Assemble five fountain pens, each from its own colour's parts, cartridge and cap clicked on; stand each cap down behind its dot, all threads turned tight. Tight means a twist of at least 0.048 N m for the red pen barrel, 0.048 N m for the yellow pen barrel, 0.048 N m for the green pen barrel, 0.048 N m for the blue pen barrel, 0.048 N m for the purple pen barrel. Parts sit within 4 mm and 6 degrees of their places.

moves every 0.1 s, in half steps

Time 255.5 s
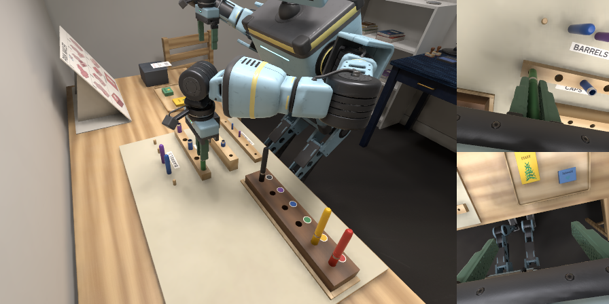C539 R483575510501600500454501589110e464540583 L486609385500600500454500589014e560555365

L510412493
L520420480
L540450454
L559480432
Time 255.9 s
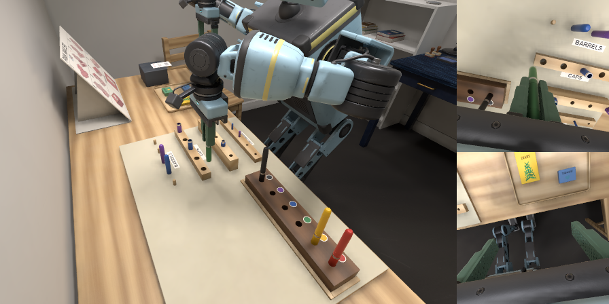C539 R483575511501600500454501589110e464540583 L493595378500600500454500589014e565550364

L570496424
L572502422
L572504422e575508483
L572506422499498498500
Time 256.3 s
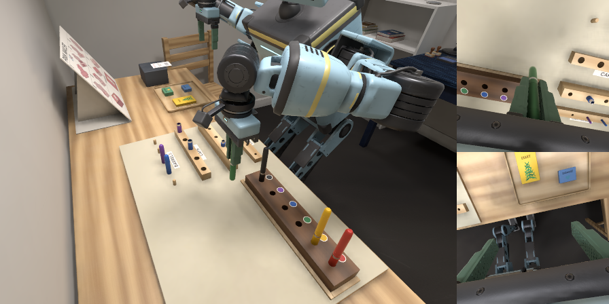C539 R483575510501600500454501589110e464540583 L508596361500600501454499589014e582552359

L570504424
L570506421
L570504421
L571504425
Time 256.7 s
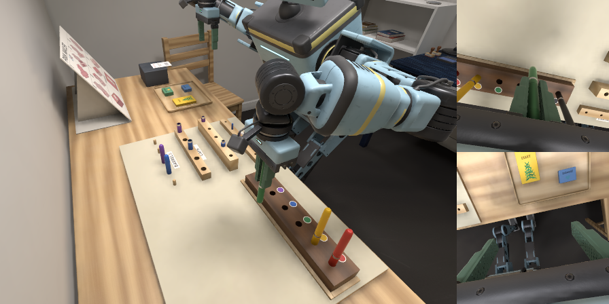C539 R483575510501600500454501589110e464540583 L524597345500600501453499588014e596556357

L574506438498498501500
L577510456
L575512483
L568516506
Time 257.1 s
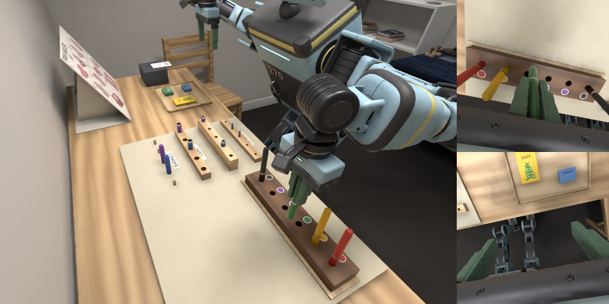C539 R483575510501600500454501589110e464540583 L540599338499600500453500588014e611560358

L544524512
L520526507
L506518501
hold
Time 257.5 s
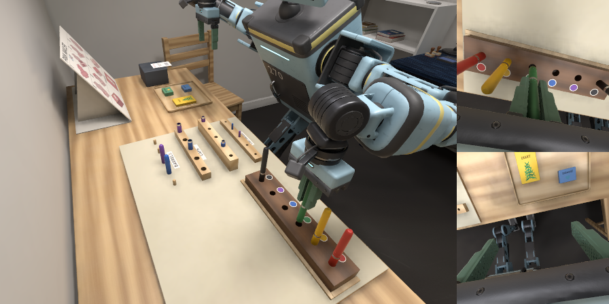C539 R483575510501600500454501589110e464539583 L545603339500600500453500588014e617563359

L500500500
hold
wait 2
L500512500
L500524500
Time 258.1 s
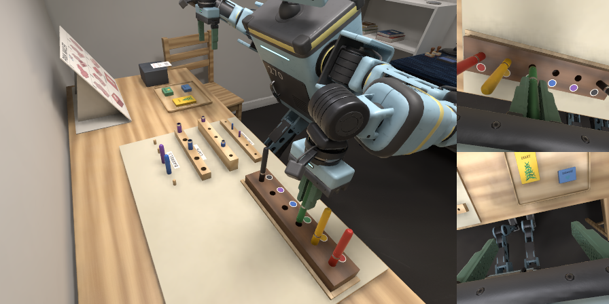C539 R483575510501600500454501589110e464539583 L544604339500600500453500588014e617563359

L500532500
L500534500
L500530500
L500522500
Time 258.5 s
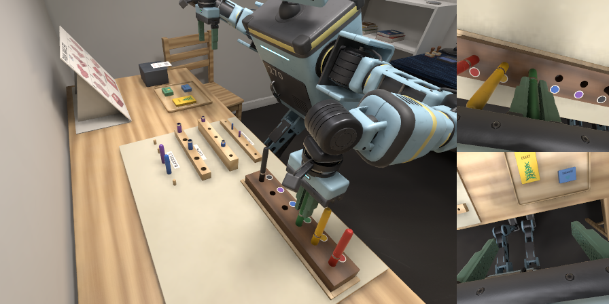C539 R483575510501600500454501589110e464539583 L545611339500600500453500588014e618565359

hold
hold
L500500500
hold
L500500500500500500510
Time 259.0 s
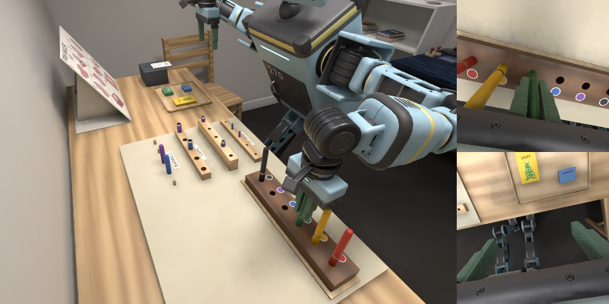C539 R483575510501600500454501589110e464539583 L545612339500600500453500588014e618565360

hold
hold
hold
L503500500
L513492507
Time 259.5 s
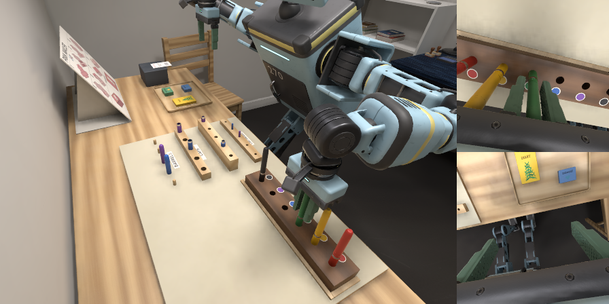C539 R483575510501600500454501589110e464539583 L545612339500600500453500588024e618565360

L528482516
L543470533
L547464547
L516472571
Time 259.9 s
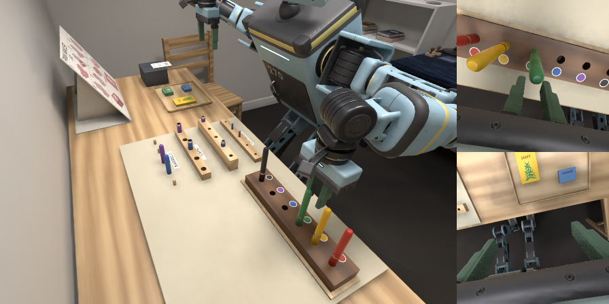C539 R483575510501600500454501589110e464539583 L553606346499600500453500588024e626566362

L479486591
L455498600502502499500
L451502601502502499500
Re500500500 L451500601502502499500e442476484
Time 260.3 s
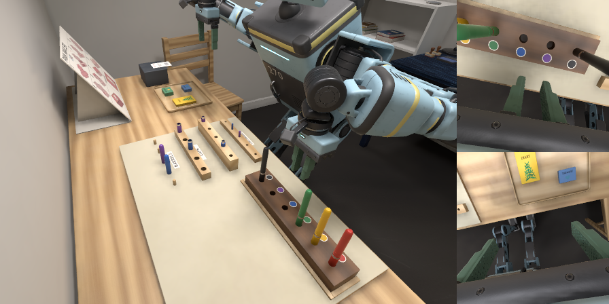C539 R483575510501600500454500589110e464539583 L545605366500600499453500588024e621565360

L451500601e435470484
L450500599e426470486
L450506602502502499500e417470488
L448506600
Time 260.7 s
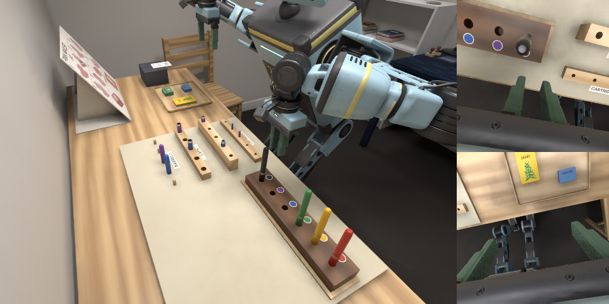C539 R483575510501600500454500589110e464540582 L535605387500600500454501589024e605558357

L448506600
L450508599
L450510599e393476514
L450510596e393472524
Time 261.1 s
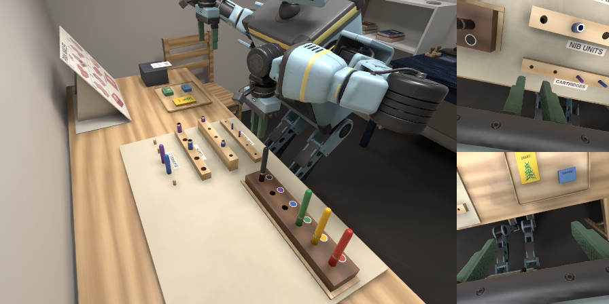C539 R483575510501600500454500589110e464540582 L523607408500600499455501589024e581553359

L449508597
L450508599
L451510598
L456514584e409492549
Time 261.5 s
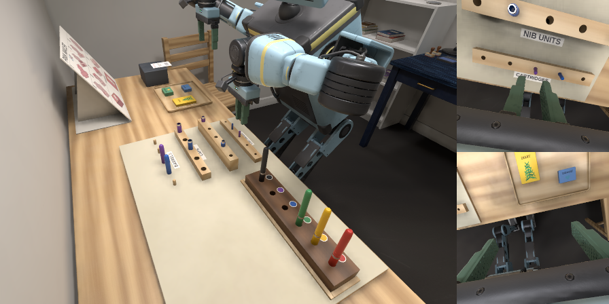C539 R483575510501600500454500589110e464540582 L512609430500600499454501589024e557549368

L466518567503500500500e433496541
L479526541
L490530520
L496520505
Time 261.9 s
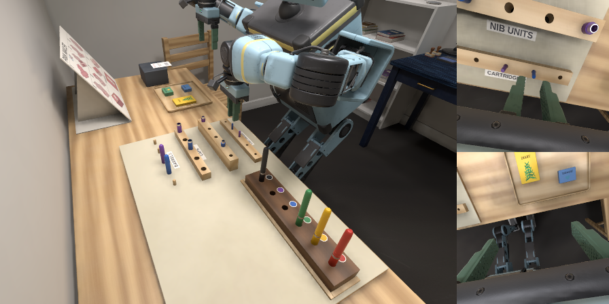C539 R483575510501600500454501589110e464539583 L507614440501600500454500589024e546550374

L498506501
hold
hold
L502510499
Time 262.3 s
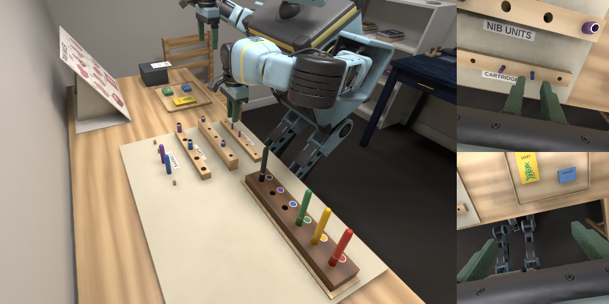C539 R483575510501600500454501589110e464539583 L507615440500600500454500589024e546550374

L502520499500500500497
L500528500
L499532498
L500528500
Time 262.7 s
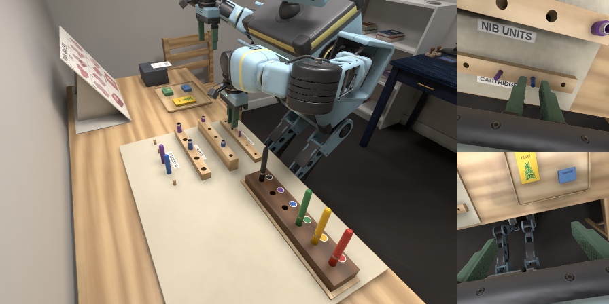C539 R483575510501600500454501589110e464540583 L507621440500600500454500589021e545554374

L500522500
L500512500
hold
hold
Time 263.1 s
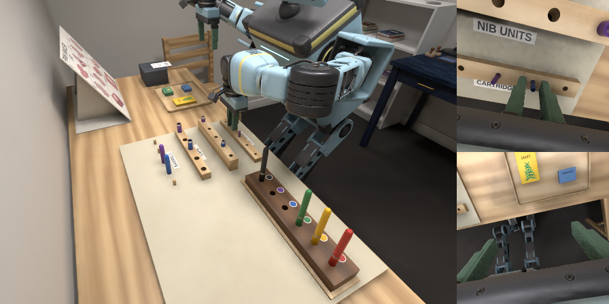C539 R483575510501600500454501589110e464540583 L507623440500600500454500589021e545555374

L500500500500500500479
hold
hold
hold
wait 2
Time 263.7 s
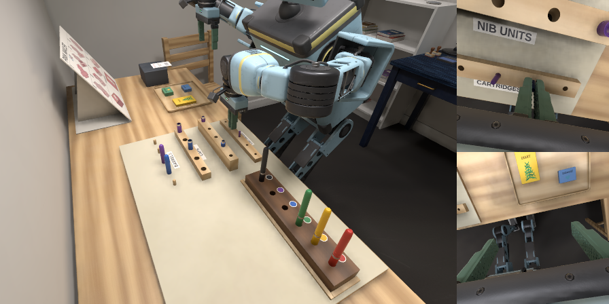C539 R483575510501600500454501589110e464540583 L507623440500600500454500589005e545555374

L500484500
L500464500
L500440497e511460501
L497424490
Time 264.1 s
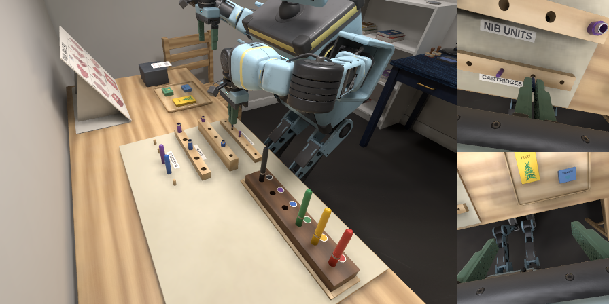C539 R483575510501600500454501589110e464539583 L507616439500600500454500589005e546551374

L490430460
L484450429
L478466406500500500500
L476476400
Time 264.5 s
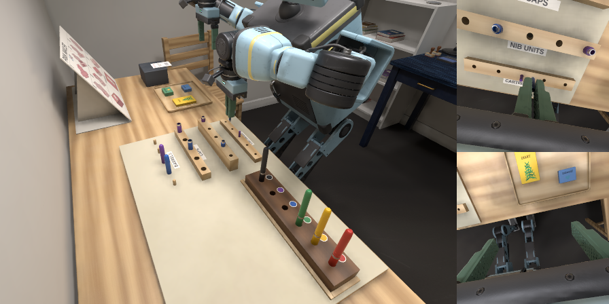C539 R483575510501600500454501589110e464540583 L504604426500600501455499589005e555548369

L479480403e547500476
L481484413
L485498438
L491514469498500501500
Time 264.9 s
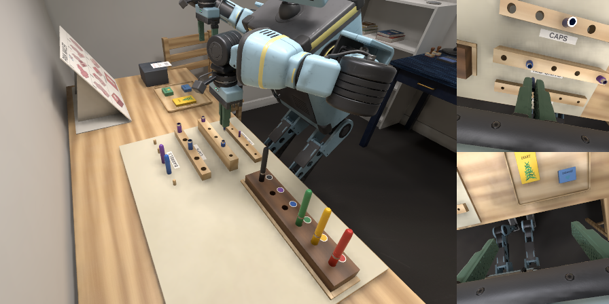C539 R483575510501600500454501589110e464540583 L500601408500600501454499589005e563549365

L496514488
hold
hold
hold
